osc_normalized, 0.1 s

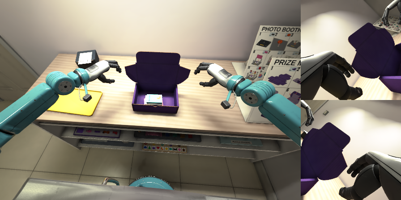R 584 -187 160, 50 36 -79, 65 46 61, 40, tips 15 19 125, 21 74 126, 4 74 125. L 572 204 155, 47 -34 -81, -66 48 -58, 40, tips 15 -20 125, 21 -75 125, 4 -74 125. Base. Head 5 54. Camera 151 6 564, 58 5 -81, 8 -100 0

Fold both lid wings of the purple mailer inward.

[0.055, 0.024, 0.017, 0.023, -0.026, 0.027, 0.17, 0.000, 0.000, 0.000, 0.000, 0.000, 0.000, 0.000, 0.000, 0.000, 0.076, -0.017, 0.028, -0.033, -0.037, -0.018, 0.17, 0.000, 0.000, 0.000, 0.000, 0.000, 0.000, 0.000, 0.000, 0.000, 0.000, 0.000, 0.000, 0.000, 0.000]
